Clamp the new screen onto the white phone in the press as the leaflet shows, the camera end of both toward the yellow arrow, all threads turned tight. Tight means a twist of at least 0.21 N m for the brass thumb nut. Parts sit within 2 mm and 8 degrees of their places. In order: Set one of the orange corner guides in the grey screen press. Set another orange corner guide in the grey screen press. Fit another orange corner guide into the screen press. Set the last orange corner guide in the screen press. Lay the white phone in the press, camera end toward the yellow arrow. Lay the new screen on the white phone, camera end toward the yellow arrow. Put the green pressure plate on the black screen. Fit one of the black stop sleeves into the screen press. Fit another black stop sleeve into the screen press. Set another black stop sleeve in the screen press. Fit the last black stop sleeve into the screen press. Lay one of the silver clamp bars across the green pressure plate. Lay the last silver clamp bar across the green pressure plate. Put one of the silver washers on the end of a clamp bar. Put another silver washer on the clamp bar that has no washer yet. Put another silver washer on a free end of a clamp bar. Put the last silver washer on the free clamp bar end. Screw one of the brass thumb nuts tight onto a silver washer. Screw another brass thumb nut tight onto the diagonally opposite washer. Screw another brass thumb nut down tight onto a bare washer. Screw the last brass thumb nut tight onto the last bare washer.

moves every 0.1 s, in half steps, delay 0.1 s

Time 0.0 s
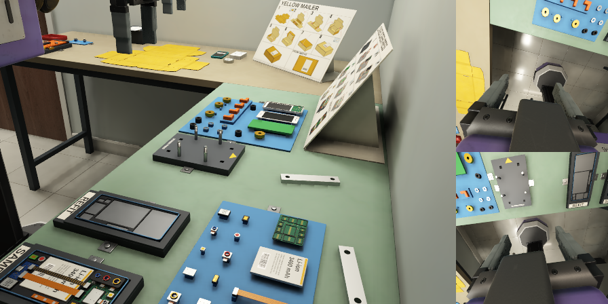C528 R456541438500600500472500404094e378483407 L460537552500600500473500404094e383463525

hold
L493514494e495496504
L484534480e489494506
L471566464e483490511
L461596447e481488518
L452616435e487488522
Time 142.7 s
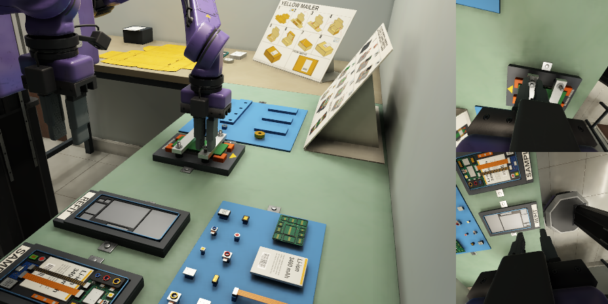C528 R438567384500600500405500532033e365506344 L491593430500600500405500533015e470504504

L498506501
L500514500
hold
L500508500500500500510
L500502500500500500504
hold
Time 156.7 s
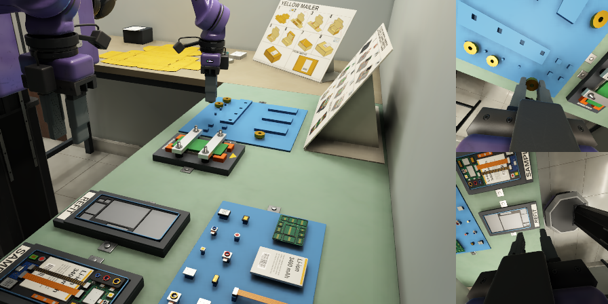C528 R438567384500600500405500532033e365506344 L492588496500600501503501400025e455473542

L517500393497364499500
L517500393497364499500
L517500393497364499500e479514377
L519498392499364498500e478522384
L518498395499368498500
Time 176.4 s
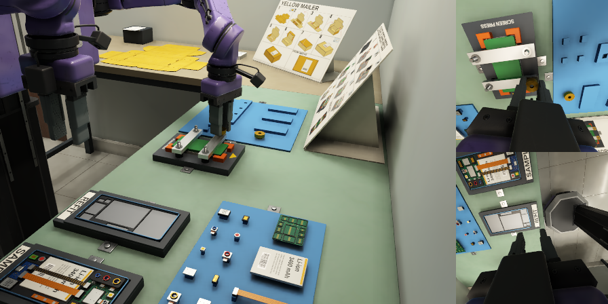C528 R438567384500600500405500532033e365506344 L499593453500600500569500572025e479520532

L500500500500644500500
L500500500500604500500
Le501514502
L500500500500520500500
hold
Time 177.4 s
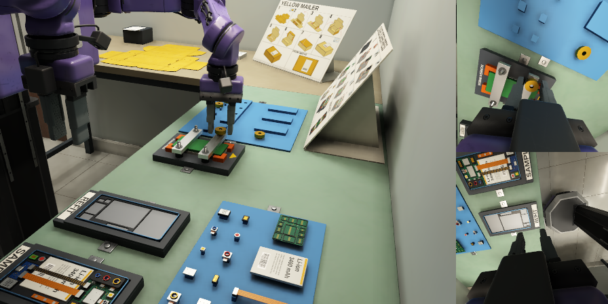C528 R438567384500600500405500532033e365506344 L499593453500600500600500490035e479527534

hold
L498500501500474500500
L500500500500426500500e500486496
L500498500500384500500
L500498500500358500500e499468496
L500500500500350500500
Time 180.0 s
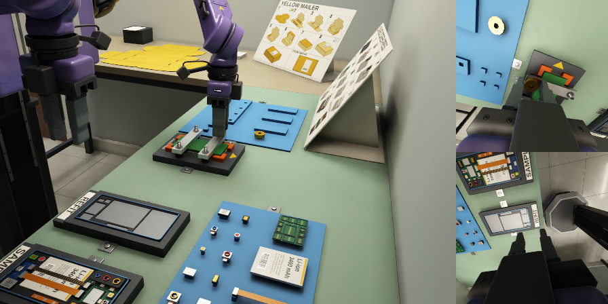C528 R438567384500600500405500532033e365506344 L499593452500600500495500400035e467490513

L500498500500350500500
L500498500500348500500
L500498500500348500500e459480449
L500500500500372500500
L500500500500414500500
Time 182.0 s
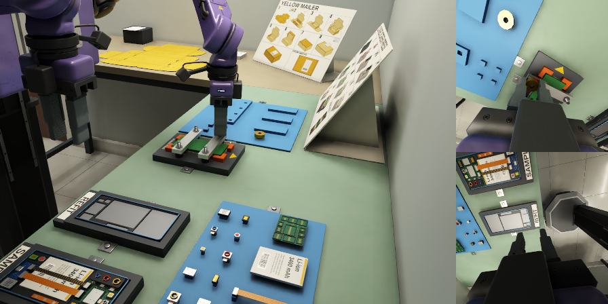C528 R439567384500600500405500532033e365506344 L499593453500600500490500401025e467490514

L500500500500644500500
L500500500500642500500
L499500498500642500500e524544534
L499500498501642502500
L499500498501644502500
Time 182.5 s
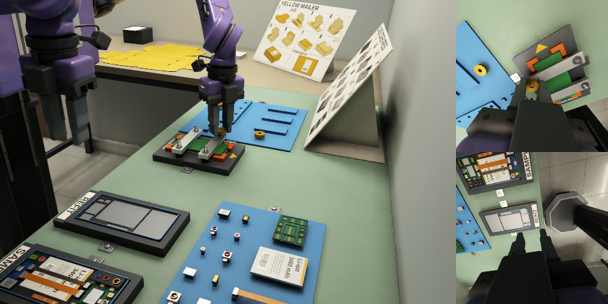C528 R438567384500600500405500532033e365506344 L499593453500600500409500459025e473498522

L499500498501644502500e517544528
L499500498498642501500
L499500498499642503500e516548524
L499500498499642503500
L499500498500642500500e511544517
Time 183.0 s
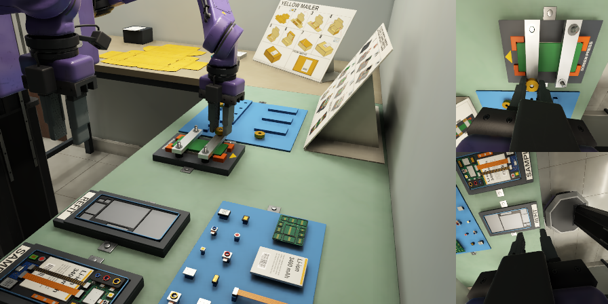C528 R439567384500600500405500532033e365506344 L499593453500600500418500558025e476507528

L499500498500642500500
L499500498500644500500e508542514
L497500499500644500500
L498500501500644500500e505538513
L498500501500642500500
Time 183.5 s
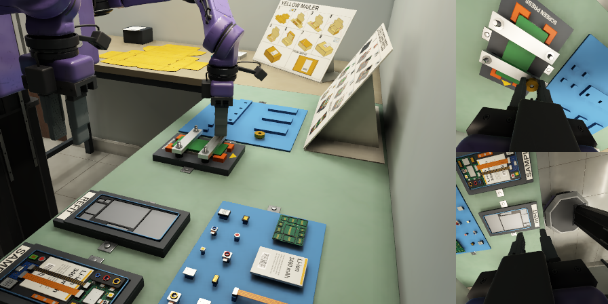C528 R438567384500600500405500532033e365506344 L499593453500600500509500600025e478516531

L498500501500642500500e504540509
L498500501500642500500
L500500500500618500500
L500500500500574500500
L500500500500534500500
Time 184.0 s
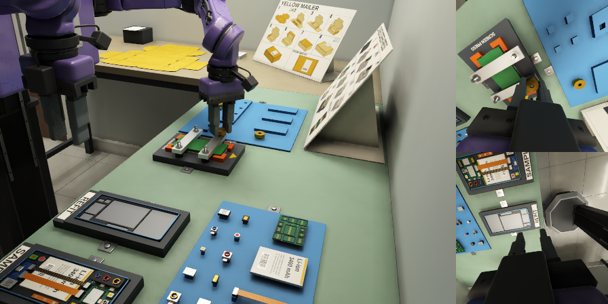C528 R439567384500600500405500532033e365506344 L499593453500600500589500545025e479523533

hold
hold
hold
L500500500500550500500e501516502
L500500500500588500500
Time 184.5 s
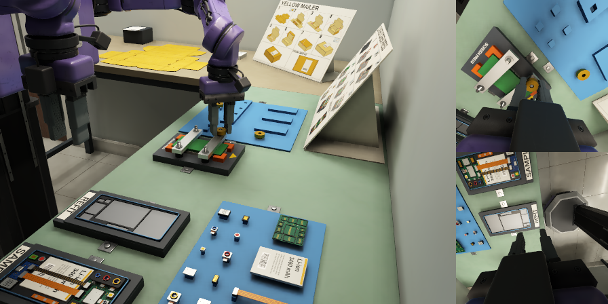C528 R438567384500600500405500532033e365506344 L499593453500600500594500533025e479524533

L500500500500586500500
hold
hold
hold
L500500500500504500500
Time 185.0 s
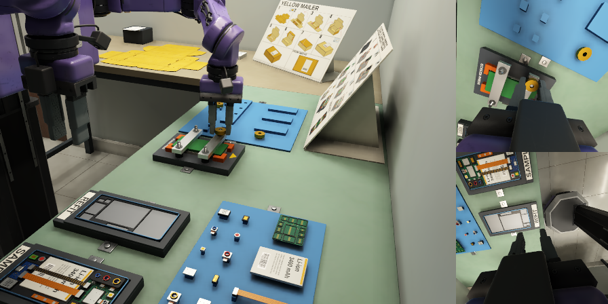C528 R438567384500600500405500532033e365506344 L499593452500600500600500492027e479527533

hold
hold
L500500500500502500510
hold
hold
hold
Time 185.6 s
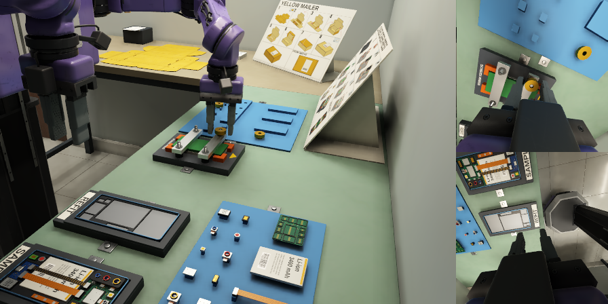C528 R438567384500600500405500532033e365506344 L499593452500600500600500490037e479527533

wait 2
L499482509500492500500e500496511
L499466520500480500500
L499462548500450500500
L497474578500420500500
L498488601500392500500e483468592
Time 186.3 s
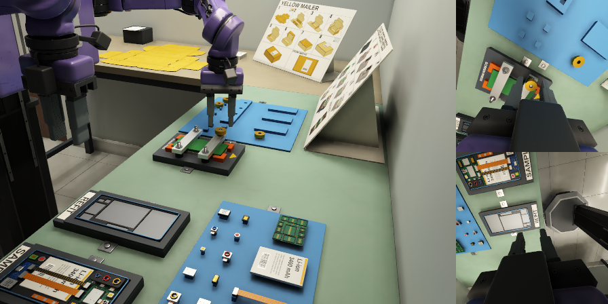C528 R438567384500600500405500532033e365506344 L499588457500600500600500507037e479524537

L497494617500376500500e475474604
L497498621501370502500
L495500624501368502500
L495500624501366502500e452480604
L495500624500366500500e445490602
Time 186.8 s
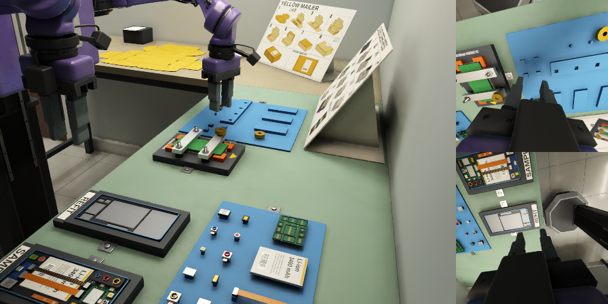C528 R438567384500600500405500532033e365506344 L498587481500600500557500582037e473518558

L496500625501366502500e439496598
L496500625501366502500e433502594
L495500624501366502500e426510592
L495502622503368501500
L495512611503380501500
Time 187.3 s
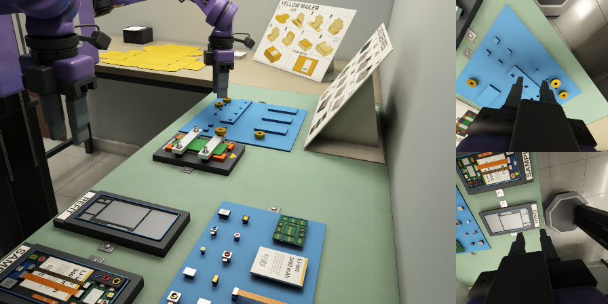C528 R438567384500600500405500532033e365506344 L497587507500600499463501593037e460517579

L497522595503398501500
L497538565503430501500
L500546539500460500500
L500538517500482500500
hold
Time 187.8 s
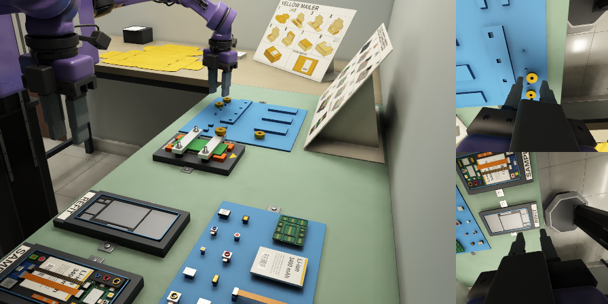C528 R438567384500600500405500532033e365506344 L496593523500600500418500557037e449522590

hold
hold
hold
L500514500
L500528500
L500534500
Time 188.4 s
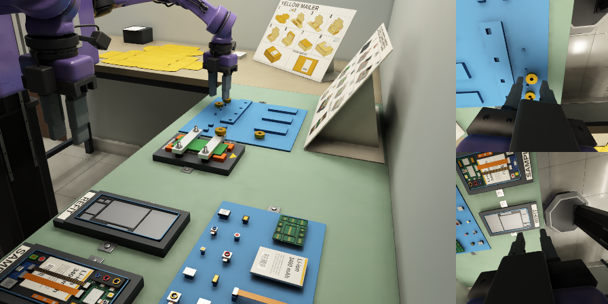C528 R438567384500600500405500532033e365506344 L497595523500600500417500556037e448522590

L502532499
hold
L500510500
L500502500502500499500
L500500500502500499463
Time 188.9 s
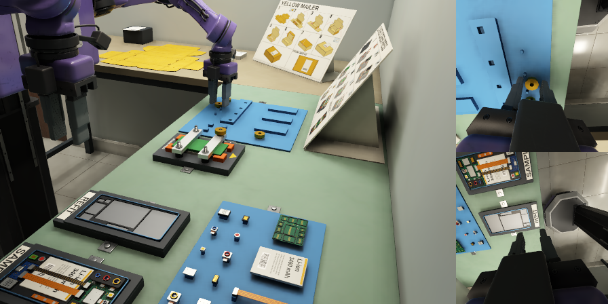C528 R438567384500600500405500532033e365506344 L497601523500600500417500556037e450523589

L500500500
hold
hold
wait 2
L500474500
L499446498500496500500
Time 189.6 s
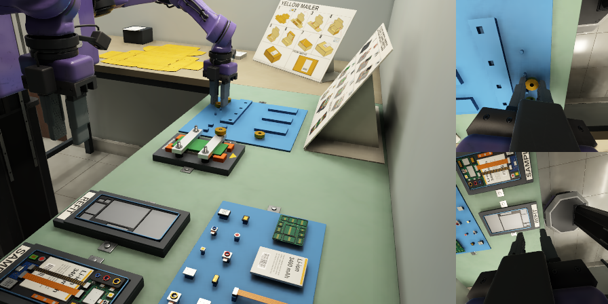C528 R438567384500600500405500532033e365506344 L497601523500600501417500556027e450523589

L496424484500482500500
L491424465500460500500
L483444434500426500500e534474470
L478470408500394500500
L473490388499374503500
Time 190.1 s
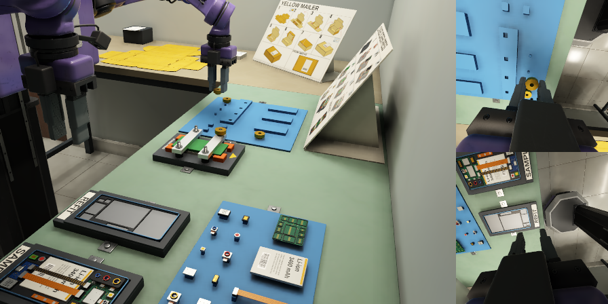C528 R438567384500600500405500532033e365506344 L495588516501600500405500531027e451519588

L472498380498364501500
L471500378498360501500e565446407
L469498377500360500500e561450400
L469498377498358501500
L470500376497358499500
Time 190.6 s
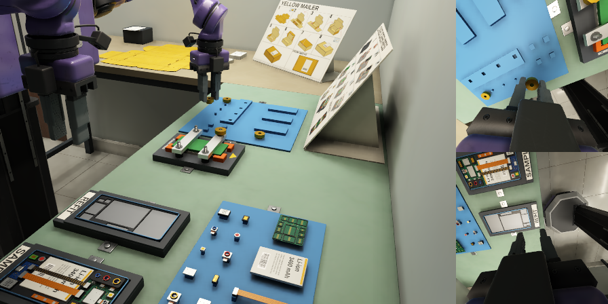C528 R438567384500600500405500532033e365506344 L489587491500600501422500437027e465509570

L471500378497358499500e532442375
L471498378499358498500e521446370
L471498378498358501500e511450365
L470498376497358499500e497450362
L472498376497360499500e486454360
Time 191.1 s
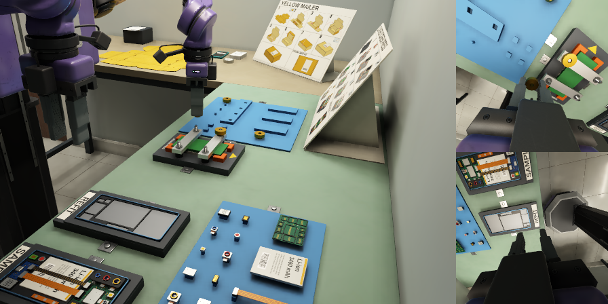C528 R438567384500600500405500532033e365506344 L483587466500600501514501401027e472497543

L470500376497360499500
L472498380498364501500e442442347
L473498390497372499500e414436340
L481496411499398498500e410448365
L489496436499428496500e427468404
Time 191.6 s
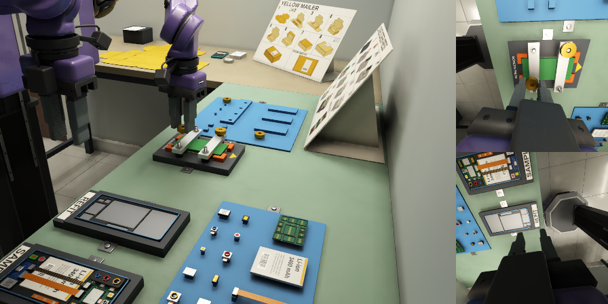C528 R439567384500600500405500532033e365506344 L477587441499600501590501456027e464486512

L497498465497460499500e459486447
L501498485497482499500e481492477
hold
hold
L500500500
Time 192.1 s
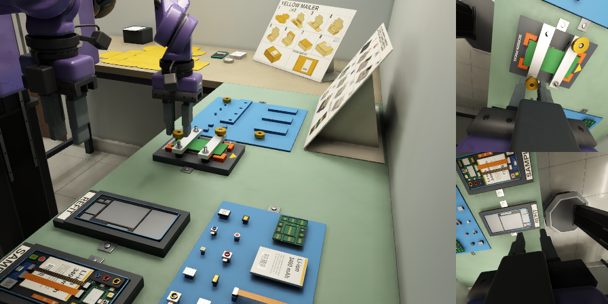C528 R439567384500600500405500532033e365506344 L476587435500600500598500479027e454482499

hold
L500502500
L498506501e495500493
L498510501e491500488
L498512501e488500485
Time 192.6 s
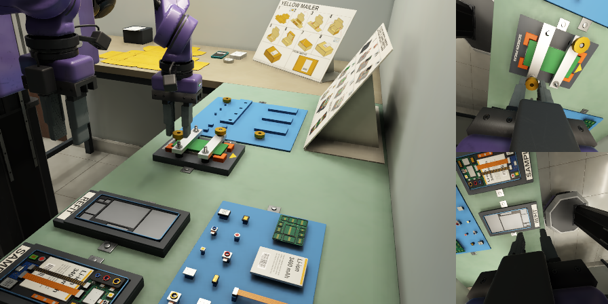C528 R438567384500600500405500532033e365506344 L476587435500600500598500479027e454482499

L500514500e491502486
L500514500
L501512502
hold
hold
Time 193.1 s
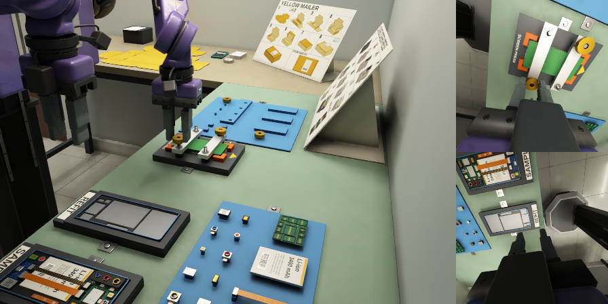C528 R438567384500600500405500532033e365506344 L476590435500600500598500479027e453482496

hold
hold
L500504500500548500500
L500508500500598500500e539524524
L500508500500636500500e552534536
L498506501500650500500e556542541
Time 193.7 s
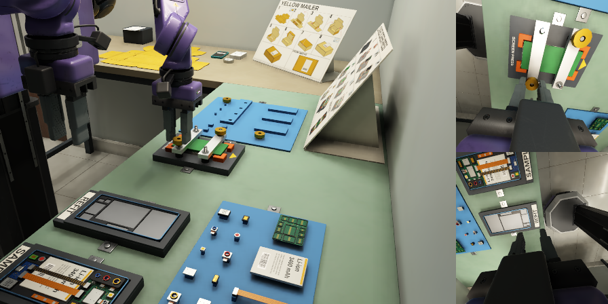C528 R438567384500600500405500532033e365506344 L476591435500600500591500458027e455484498

L500506500501654502500
L500506500501654502500e551550538
L500506500501654502500
L500506500500654500500e545554534
L499506498500654500500
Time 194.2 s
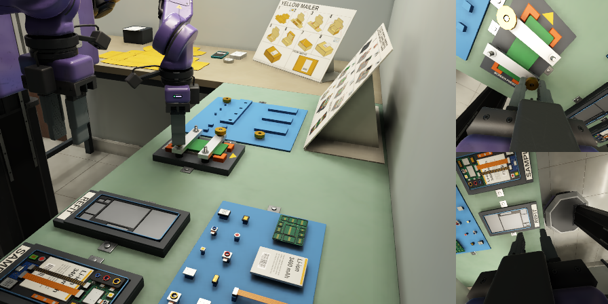C528 R438567384500600500405500532033e365506344 L476591435500600500504500400027e465492506

L499506498501654502500e537558531
L499506498501654502500
L499506498501654502500e529560525
L499506498500654500500
L499506498498654501500e524560523
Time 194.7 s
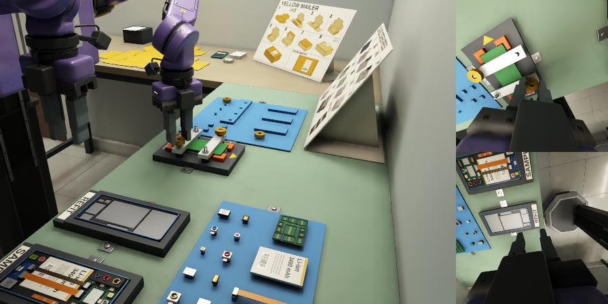C528 R438567384500600500405500532033e365506344 L476591435500600500412500453027e472503512

L499506498498654501500
L499506496501654502500e517560517
L499506496500656500500
L497506497500656500500e512556515
L497506497499654503500
